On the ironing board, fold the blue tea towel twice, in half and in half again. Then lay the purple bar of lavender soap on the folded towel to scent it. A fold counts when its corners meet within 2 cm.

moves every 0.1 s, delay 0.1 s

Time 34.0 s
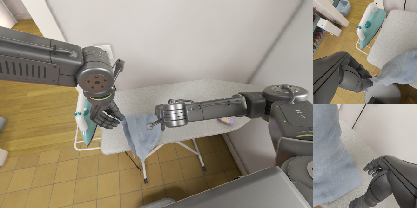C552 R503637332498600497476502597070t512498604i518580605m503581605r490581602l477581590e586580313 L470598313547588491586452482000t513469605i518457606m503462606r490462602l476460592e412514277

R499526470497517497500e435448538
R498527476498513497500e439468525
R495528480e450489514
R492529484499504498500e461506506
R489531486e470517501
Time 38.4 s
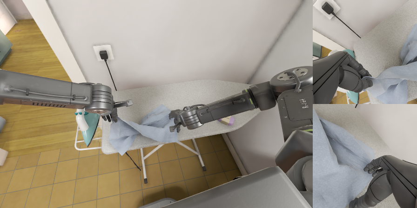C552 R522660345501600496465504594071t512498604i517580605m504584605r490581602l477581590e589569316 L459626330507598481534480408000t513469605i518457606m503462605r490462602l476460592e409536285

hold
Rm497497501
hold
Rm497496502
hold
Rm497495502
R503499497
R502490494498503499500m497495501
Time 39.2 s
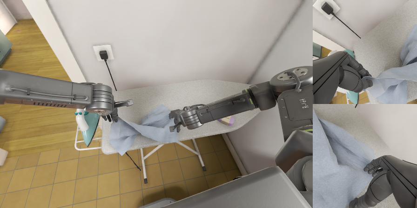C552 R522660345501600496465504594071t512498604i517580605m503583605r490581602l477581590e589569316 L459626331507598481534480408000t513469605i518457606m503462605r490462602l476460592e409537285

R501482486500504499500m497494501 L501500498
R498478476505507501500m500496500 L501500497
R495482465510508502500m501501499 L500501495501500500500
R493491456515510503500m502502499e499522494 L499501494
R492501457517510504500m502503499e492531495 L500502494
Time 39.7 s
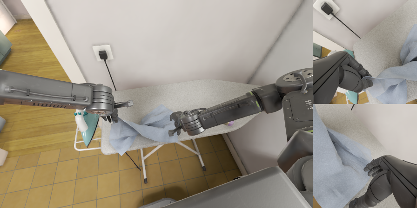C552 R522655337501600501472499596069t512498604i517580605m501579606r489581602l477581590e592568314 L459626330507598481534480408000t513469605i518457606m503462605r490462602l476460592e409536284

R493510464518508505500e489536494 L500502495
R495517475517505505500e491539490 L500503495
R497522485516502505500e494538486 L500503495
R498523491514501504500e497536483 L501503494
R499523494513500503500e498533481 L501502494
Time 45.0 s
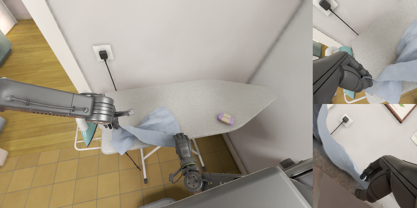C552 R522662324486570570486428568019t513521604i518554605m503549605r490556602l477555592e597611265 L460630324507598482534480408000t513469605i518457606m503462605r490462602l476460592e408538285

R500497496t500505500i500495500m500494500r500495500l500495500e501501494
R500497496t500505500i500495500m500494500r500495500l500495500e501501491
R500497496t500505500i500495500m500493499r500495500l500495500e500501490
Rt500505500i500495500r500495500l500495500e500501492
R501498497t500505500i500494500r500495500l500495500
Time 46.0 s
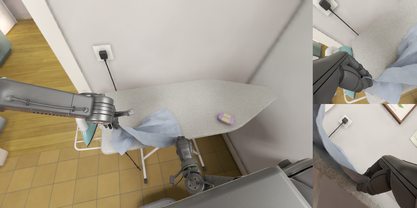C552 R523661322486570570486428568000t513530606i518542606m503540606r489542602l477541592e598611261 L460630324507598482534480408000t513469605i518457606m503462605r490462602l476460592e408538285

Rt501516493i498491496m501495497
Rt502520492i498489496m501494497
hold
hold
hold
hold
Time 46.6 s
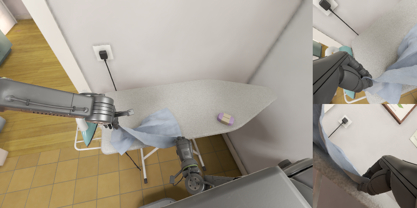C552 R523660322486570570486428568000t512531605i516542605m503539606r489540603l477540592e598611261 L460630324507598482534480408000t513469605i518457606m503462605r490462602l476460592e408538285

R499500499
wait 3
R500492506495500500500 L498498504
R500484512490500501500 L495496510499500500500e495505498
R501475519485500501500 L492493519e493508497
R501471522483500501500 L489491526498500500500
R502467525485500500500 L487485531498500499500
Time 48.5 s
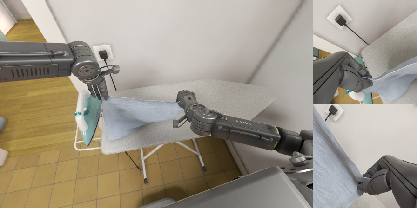C552 R524624354490588547481452585000t512532605i516542605m503539606r489540603l477540592e605593286 L451605342510596474533472410000t513469605i518457606m503462605r490462602l476460592e405531280

R487450541499490497500 L499485483493488496500e499489495
R482455538500488497500 L500488479492486496500e498489494
R478461534500486496500 L500490476491485495500e497491494
R475470530501483495500 L501492475491485495500e495495494
R472477527502479494500 L502493474492485495500e495495494
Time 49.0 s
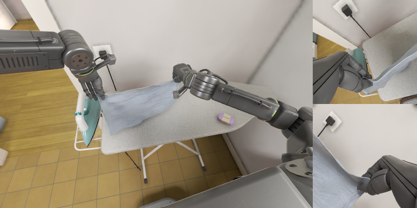C552 R519607368488589545468454583000t512532605i516542605m503539606r489540603l477540592e600586298 L452600337518593468543463418000t513469605i518457606m503462605r490462602l476460592e404526278

R469483525503477494500 L504494474493485496500
R467487523504475494500 L506496475495485497500
R465490522504475494500 L507497476497484498500
R462492520505475495500 L508497476498483499500
R459494518506475496500 L510498477499483500500
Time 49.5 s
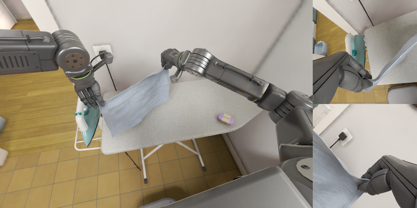C552 R507599380482589543440456566000t512532605i516542605m503539606r489540603l477540592e593581308 L454598327532588465558453433000t513468605i518457606m503462606r490462602l476460592e402524275

R456497515506475496500 L512499478499483500500
R454499512507475496500 L513500479500483500500
R453500509507475496500 L514500480500483500500
R452501507507475497500 L514501483500483500500e509493503
R451501504507475498500 L514501485500482500500e510493504
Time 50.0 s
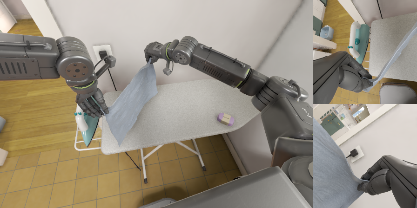C552 R489597386473587542419456539000t512532605i516541605m503540606r489540603l477540592e581577317 L459597319539588473572453449000t513469605i518457606m503463605r490462602l476460592e403521274

R449501501508475499500 L514501487499482500500e511494505
R449501499508475499500 L514501488499483500500e511495506
R448502496508475500500 L515501489499483499500e512495506
R449502495508475500500 L515501490500483499500e515491506
R455502494507478500500 L515501491500484500500e515491506
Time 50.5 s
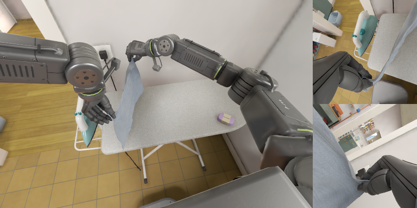C552 R470598387462584539410457505000t511532605i516541605m503540606r489540603l477540592e565576323 L465598315544588483582452468000t513469605i518457606m503463605r490462602l476460592e407518275

R464501494506483500500 L513501492500486500500e514493506
R477500495504489500500 L509501494
hold
hold
hold
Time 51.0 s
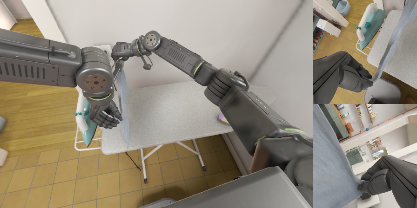C552 R456599386453581535412457482000t511532605i516540605m503540606r489540603l477540592e550577324 L470599313547588491586452482000t513468605i518457606m503463605r490462602l476460592e412516277

hold
hold
L500499498500500500500
hold
hold
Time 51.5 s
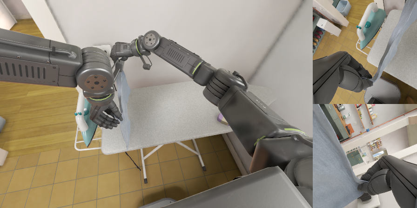C552 R456599385453581535412457482000t511532605i516540605m503540606r489540603l477540592e549577324 L470599313547588491586452483000t513468605i518457606m503463605r490462602l476460592e412516277

hold
hold
hold
hold
hold
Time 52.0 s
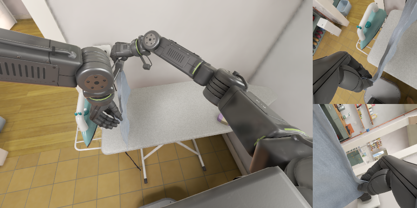C552 R456599385453581535412457482000t511532605i516540605m503540606r489540603l477540592e549577324 L470598313547588491586452483000t513468605i518457606m503463605r490462602l476460592e412516277

hold
hold
hold
hold
hold
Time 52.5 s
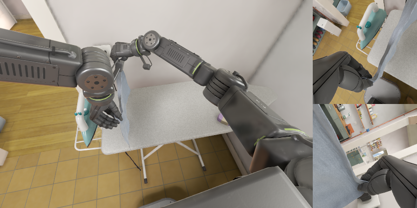C552 R456599385453581535412457482000t511532605i516540605m503540606r489540603l477540592e549577324 L470598313547588491586452483000t513468605i518457606m503463605r490462602l476460592e412516277

hold
hold
hold
hold
R504509499 L503509499
R508518498 L507518499
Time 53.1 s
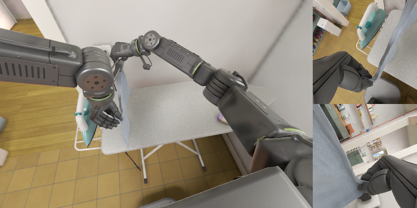C552 R456599385453581535412457482000t511532605i516540605m503540606r489540603l477540592e549577324 L470598313547588491586452483000t513468605i518457606m503463605r490462602l476460592e412516277

R517527499 L516527501
R526530501 L524531503
R534531504 L532531505
R539530505 L538530506
R541529506 L540529506
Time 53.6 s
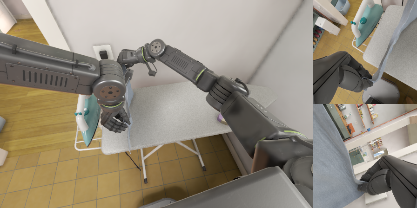C552 R462608386453581535412457482000t511532605i516540605m503540606r489540603l477540592e553583322 L476608314547588491586452483000t513468605i518457606m503463605r490462602l476460592e418521284

R541528506 L541529506e540523522
R541528507 L541528506e540522519
R541527506 L541528507e537530518
R541526507 L542527507e531541517
R541526506 L542527507e525549515
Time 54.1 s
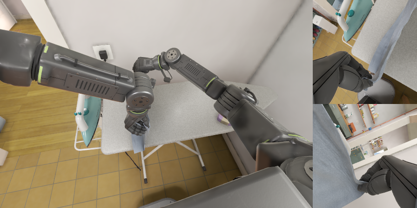C552 R478619389453581535412457482000t511532605i516540605m503540606r489540603l477540592e560588319 L491619317547588491586452483000t513468605i518457606m503463605r490462602l476460592e433529292

R541526507 L541527507e525556513
R539525506 L540526506e523557509
R533522505500500500500e500502498 L534523505e521550505
R526517503e499501500 L527518503e517542502
R516510501e498499502 L517511502
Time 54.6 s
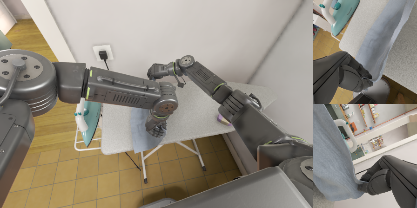C552 R493630392453581535412457482000t511532605i516540605m503540606r489540603l477540592e563591316 L507629320547588490586452483000t513468605i518457606m503463605r490462602l476460592e443549297

hold
hold
hold
hold
hold
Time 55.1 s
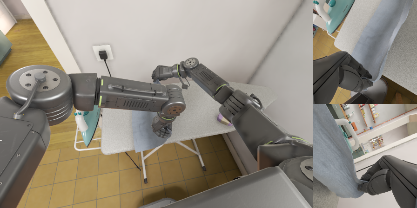C552 R497633393453581535412456482000t511532605i516541605m503540606r489540603l477540592e563591316 L511632321547588491586452483000t513468605i518457606m503463605r490462602l476460592e445555297

hold
hold
R500498498
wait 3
R492503497502502497500 L491504497e491509499
R484509495505505494500 L483509495e483517498
R474515493508508491500 L472516494500500501500e472527495
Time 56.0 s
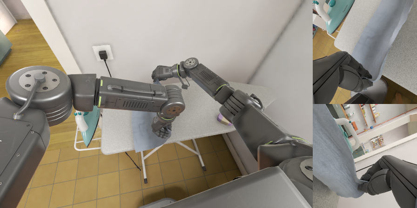C552 R497633393454581536411458482000t511532605i516541605m503540606r489540603l477540592e563591316 L510633321547588491586452482000t513468605i518457606m503463605r490462602l476460592e445556297

R468520491510510488500 L466520493e470524494
R464523491512510487500 L462523492500500502500e473511495
R464524491512511487500 L461525491500500502500e476498496
R465525491511510488500 L462525492501500502500e481496497
R468525491510509489500 L464525492500500502500
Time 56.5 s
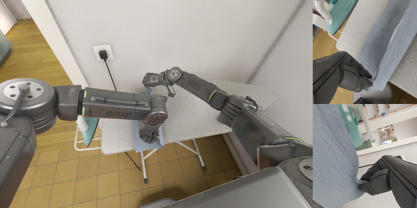C552 R486642391474582552404475490000t511532605i516541605m503540606r489540603l477540592e563593315 L497641319545589491587454482000t513468605i518457606m503463605r490462602l476460592e435561295

R470526492509508490500 L467526493500500502500
R473526493509507491500 L469527493
R477524493507505494500 L474527494
R481523494505504496500 L479525495500500501500e487517493
R486520495503502497500 L485523496
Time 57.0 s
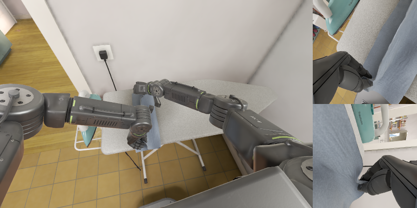C552 R476652389489577562401487498000t511532605i516541605m503540606r489540603l477540592e555594316 L485651317544590491588456482000t513468605i518457606m503463605r490462602l476460592e427564293

R490518496502502497500 L489520496
R494511497
L497507498
L499503499
R500500498
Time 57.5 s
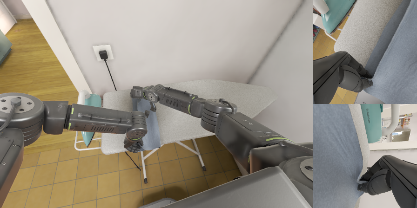C552 R472658389492576564400490500000t511532605i516541605m503540606r489540603l477540592e548597314 L482657316543590491588456482000t513468605i518457606m503462606r490462602l476460592e425568292

R500499498501500500500 L500500499
hold
hold
hold
Rt503519493 L500498499501500500500m501504497
Rt503512495i501497498m500500498r500503500l498505501 L500497499t501491496i499505498m500498499r499495500l499495501
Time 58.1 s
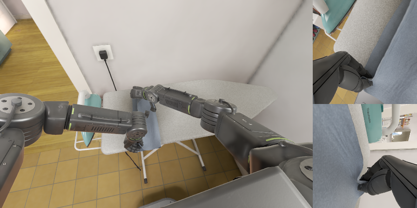C552 R472658389492576565400490500000t511532605i516541605m503540606r489540603l477540592e548597314 L482658316543590491588456482000t513468605i518457606m503462606r490462602l476460592e425569291

Rt502498499i501509501m500512500r500512500l498514501 L500496499t500503499i500493500m500487500r499488501l498486501
Rt501488499i501518501m500516500r500520501l499519500 L500496498t499512500i500484501m500481500r499481500l500482500
Rt501486500i500518500m500516499r500514500 L500496498t499514501i500484499m500483500r500486500
R500499497r501509499l501507499 L500496499i500489499m500489500r501491499l501492499
Ri500504499l501504499 Lr501495500l501495500
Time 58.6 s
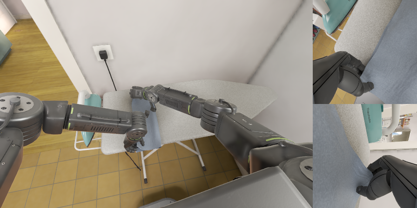C552 R472658389492576565400490500019t512524604i518556606m503555606r489557604l476558592e548597314 L482657316543590492588456482020t513477604i518444606m503445605r489445603l476444592e425568291

Rm500502500 Lt500501500m500498500
Lr500498500l501498500
hold
hold
R492497497500500495500 L494497498
R484495496501500490500t500501500 L489494497
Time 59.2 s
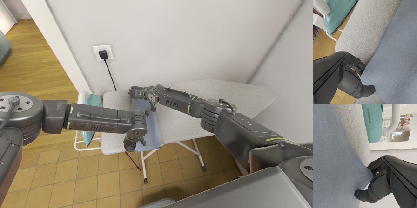C552 R472658389492576565400490500029t512518604i518560605m503560605r490560603l477561591e548597314 L482656316543590492588456482028t513481605i518440605m503440605r489440602l477439592e425568291

R477493495502500485500 L484491496
R475491494503500483500t500497500i500503500m500503500r500503500l500504500 L483488496t500502500i500498500m500498500r500498500l500497500
R477484495503501484500t500491500i500509500m500509500r500509500l500509500 L484484496t500508500i500493500m500492500r500492500l500492500
R482477496503501487500t500489500i500510500m500510500r500510500l500510500 L488479497t500513500i500487500m500487500r500487500l500487500
R490468497502500491500t500492500 L493474498t500517500i500484500m500484500r500484500l500487499e491481499
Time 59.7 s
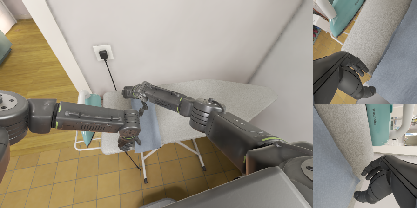C552 R465655387507574567400509500039t512514605i518566605m503565605r490566603l476568592e540596314 L476652315543590492588456482037t513485605i518436605m503435606r489435602l477433592e420565290

R496462498 L499470498t500514500i500486500m500487500r500486500l500491498
R500462498500500498500 L501471499l500494497
R502468498 L503476499
R501479499 L502485499
R500488499
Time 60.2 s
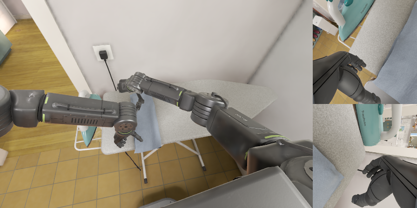C552 R463642387511573567401515500050t512508605i518570605m503570605r490571603l476572592e540592317 L475642315543590492588456482069t512502605i518419605m503420606r489419602l477421590e416558290

hold
hold
R501499498
hold
hold
R505507501501500499500 L493494497501505502500e498486500
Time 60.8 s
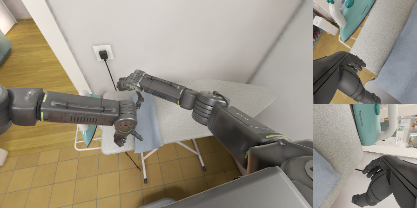C552 R463640387511573567401515500050t512508605i518570605m503570605r490571603l476572592e541591317 L476641315543590492588456482070t512502605i518419605m503420606r489419602l477422590e416557290

R509516503501500497500 L485489495503510505500e498475500
R515525506501500495500 L476483493505515507500e491468496
R517529506501500494500 L470479492506518508500e486466492
R515529505501500495500 L467477491507520509500
R511526504501500496500 L466476491507521510500
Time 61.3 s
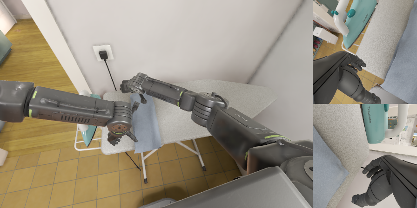C552 R467647389514572568402519500050t512508605i518570605m503570605r490571603l476572592e540592316 L469637313537593491587462469070t512502605i518419605m503420606r489419602l477422590e414549289

R507521502 L466477490507521510500
R504518500 L466477490507522510500
R502517499 L465478490507522510500
R501515498 L465479491507522510500e477475477
R502511500 L464481490507521510500e477477475
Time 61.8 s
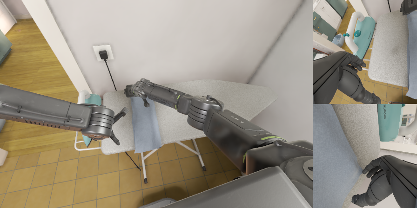C552 R470656390517571568403522500050t512508605i518570605m503570605r490571603l476572592e537594315 L455628310521597491578478442070t512502605i518419605m503420606r489419602l477422590e405537282

R503505502 L464482490506521510500e473483471
R504501504 L463483490506521510500
R505501506 L464485491506521509500
R505501507i501501501 L468487493506518508500
R505499507 L474489494505515507500e476496469
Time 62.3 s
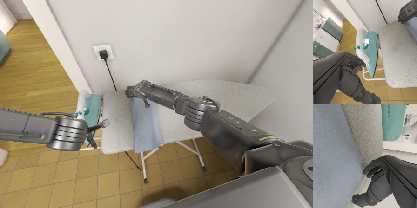C552 R470658392516571569402522500050t512508605i517570605m503570605r490571603l476572592e535594315 L442621308508600496562492422070t512502605i518419605m503420606r489419602l477422590e395530271

R505492505 L484493496e484500479
R504485504 L492496498502505503500
R503478502
R502476499i500499500
R501481498
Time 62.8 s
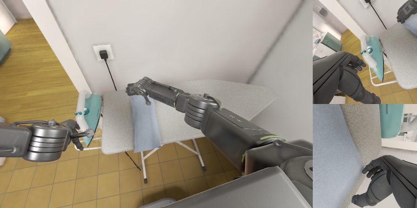C552 R471655394517571568403522500051t512508605i518571606m503570605r490571603l476572592e536592316 L433618306500600500548500413070t512502605i518419605m503420606r489419602l477422590e389529262

hold
R501495498
hold
hold
hold
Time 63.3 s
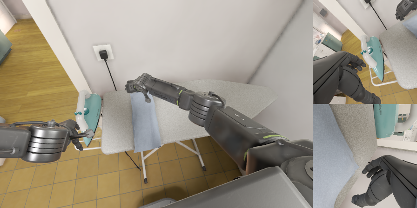C552 R471651394517571569403522500050t512508605i518571606m503570605r490571603l476572592e539592317 L433618306500600501548500413070t512502605i518419605m503420606r489419602l477422590e388529262

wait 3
R502499499
hold
hold
R504502499498505504500t500495500i500505500m500505500r500505500l501503500
R506505500496511509500
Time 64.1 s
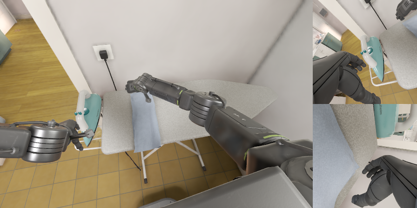C552 R472651394517571568403522500050t512508605i518571606m503570605r490571603l476572592e539592317 L433618305500600501548500413070t512502605i518419605m503420606r489419602l477422590e388529262

R508508501494516513500
R508509502494518515500l500502500
R507509502494518515500
R507510502494518515500
R506511501495514511500 L501499499
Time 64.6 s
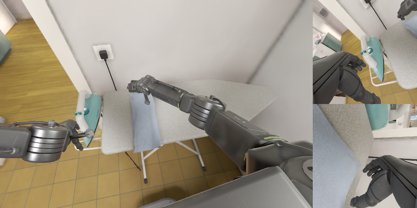C552 R474653395517577561402510515060t512503605i518575606m503575605r490575603l477577591e539594315 L433618306500600501548500413070t512502605i518419605m503420606r489419602l477422590e388529262

R504513500497509507500
R503514499
R502514499t500498500i499502500m500503500r500503500l500504499
R503510499500498501500
R503505499500495501500t500497500i500503500m500503500r500503500l500504499
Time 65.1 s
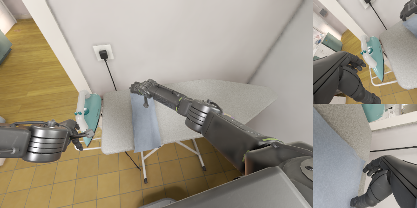C552 R475659395516582554405499530060t512503605i518575606m503575605r490576603l477576591e536596313 L433618306500600501548500413070t512502605i518419605m503420606r489419602l477422590e388529262

R505503500500493500500i501505499m500502500r500502500
R505502501500493499500t501497500i502506499m500503500r500503500l500502499
R506502501500493499500t501495500i502507499m500503500r500503500l499503499
R506502500500493499500i503507500
R506502500500493499500t501493499i503509499m500503500r500503500l499504498
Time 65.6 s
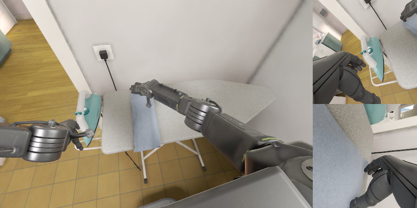C552 R476660396512582555403498523068t512499605i516579605m503580605r490581603l477580590e536595314 L433618306500600501548500413070t512502605i518419605m503420606r489419602l477422590e388529262

R506502500500493499500
Rt501495499i504507499l500502499
hold
hold
Rt502497500
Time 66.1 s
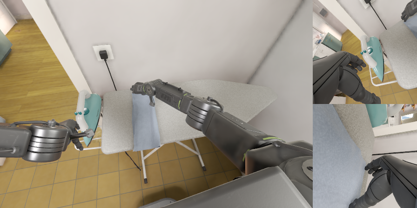C552 R477661397508582556401499515077t512494604i517585605m503583605r490584603l477582589e537595315 L433618306500600501548500413070t512502605i518419605m503420606r489419602l477422590e388529262

hold
Rt502498500i503503499
Rt502499500
Ri503502499
R501500498t503499500
R501494498i504502499e506495504
